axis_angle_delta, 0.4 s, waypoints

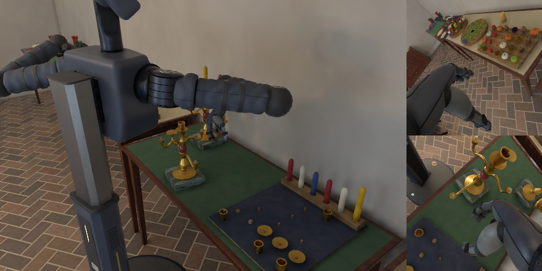R 358 -197 277, -12 -46 -88, 6 88 -47, 52, tips 15 13 125, 24 80 125, 6 80 125, -10 40 66, -21 39 59. L 200 579 423, 0 0 -100, -62 -78 0, 96, tips 15 12 123, 21 -106 124, 4 -106 125, -13 -107 122, -28 -104 102. Camera -570 -929 889, 67 59 -45, 65 -76 -3

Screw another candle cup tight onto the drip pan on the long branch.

right position: -5.0 -4.6 -6.9; rotation: 0.25 0.05 0.97 29.4; gripper: 5.2; thumb: 0.0 0.0 0.0; index: 0.0 0.0 0.0; middle: 0.0 0.1 0.0; little: -0.1 0.0 0.0
left position: 0.0 0.0 0.0; rotation: 0.80 0.17 -0.58 0.2
